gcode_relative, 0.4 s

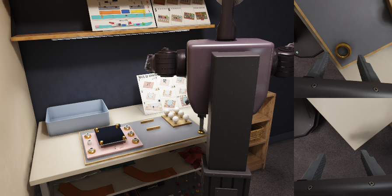R 462 -219 921, 0 0 -100, 99 -14 0, 69. L 373 42 842, 0 0 -100, 99 -13 0, 57. Base. Camera -868 169 1459, 93 14 -34, 14 -99 -4

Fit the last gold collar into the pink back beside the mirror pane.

T2 G91 G1 X0.3 Y0.4 Z-30.6
